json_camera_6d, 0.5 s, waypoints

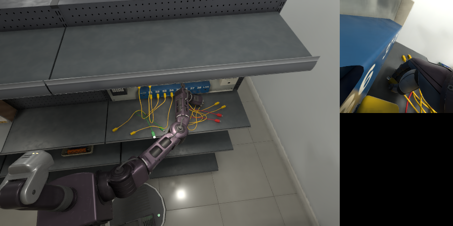R 179 -74 1121, 9 26 96, 100 -2 -9, 14, tips 13 26 105, 18 54 105, 4 53 105, -10 53 102, -24 54 92. Base. Camera 2001, -1 -50 -87
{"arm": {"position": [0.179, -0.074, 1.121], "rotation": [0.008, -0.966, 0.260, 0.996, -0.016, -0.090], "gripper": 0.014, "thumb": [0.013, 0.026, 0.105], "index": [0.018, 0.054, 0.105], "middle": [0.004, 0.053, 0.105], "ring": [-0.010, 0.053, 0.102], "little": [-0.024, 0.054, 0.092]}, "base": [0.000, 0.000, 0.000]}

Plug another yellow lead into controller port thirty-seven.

{"arm": {"position": [0.178, -0.072, 1.126], "rotation": [0.004, -0.966, 0.260, 0.997, -0.017, -0.078], "gripper": 0.000, "thumb": [0.014, 0.042, 0.100], "index": [0.017, 0.046, 0.104], "middle": [0.003, 0.049, 0.104], "ring": [-0.010, 0.047, 0.102], "little": [-0.023, 0.048, 0.092]}, "base": [0.000, 0.000, 0.000]}
